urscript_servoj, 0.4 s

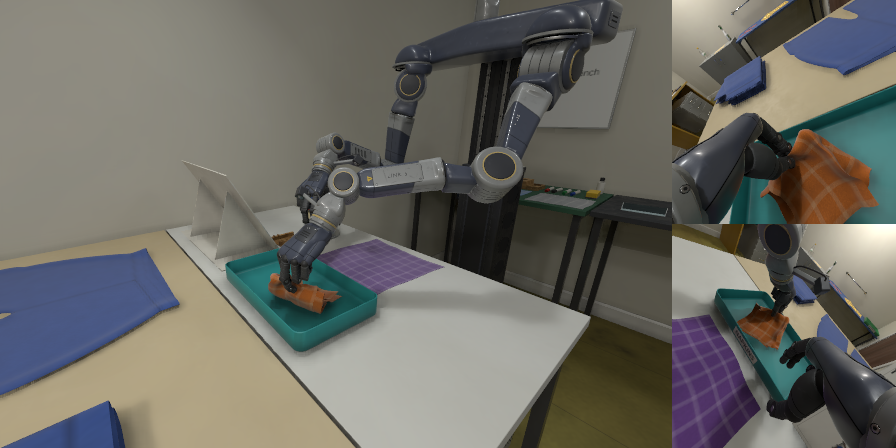R joints 48 14 -52 100 30 -71 -28, 487 -145 132, 7 5 -100, 83 55 9, 59, tips 15 10 124, 23 84 125, 6 84 125, -10 40 66, -22 39 59. L joints 2 46 -54 48 5 -54 66, 657 45 68, 7 -12 -99, -96 -27 -4, 0, tips 16 -37 126, 25 -49 125, 6 -50 127, -10 -43 56, -22 -42 51. Torso joints 670. Base. Camera 901 588 399, -52 -79 -32, -84 55 0
servoj([0.8430, 0.2377, -0.9037, 1.7501, 0.5308, -1.2346, -0.4834]) # right
rq_move(99) # right
set_thumb([0.015, 0.010, 0.124]) # right
set_index([0.023, 0.084, 0.125]) # right
set_middle([0.006, 0.084, 0.125]) # right
set_ring([-0.010, 0.040, 0.066]) # right
set_little([-0.022, 0.039, 0.059]) # right
servoj([0.0421, 0.8085, -0.9398, 0.8403, 0.0812, -0.9435, 1.1501]) # left
rq_move(255) # left
set_thumb([0.016, -0.037, 0.126]) # left
set_index([0.025, -0.049, 0.125]) # left
set_middle([0.006, -0.050, 0.127]) # left
set_ring([-0.010, -0.043, 0.056]) # left
set_little([-0.022, -0.042, 0.051]) # left
set_torso([0.670])
set_base([0.000, 0.000, 0.0000])

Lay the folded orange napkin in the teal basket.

servoj([0.8436, 0.2368, -0.9037, 1.7509, 0.5306, -1.2348, -0.4841]) # right
set_ring([-0.010, 0.041, 0.066]) # right
set_little([-0.021, 0.039, 0.059]) # right
servoj([0.0973, 0.7760, -0.9463, 0.9858, 0.0810, -1.0272, 1.1057]) # left
rq_move(254) # left
set_thumb([0.022, -0.085, 0.096]) # left
set_index([0.015, -0.026, 0.113]) # left
set_middle([0.003, -0.025, 0.110]) # left
set_little([-0.022, -0.042, 0.050]) # left
set_base([0.000, 0.000, -0.0002])
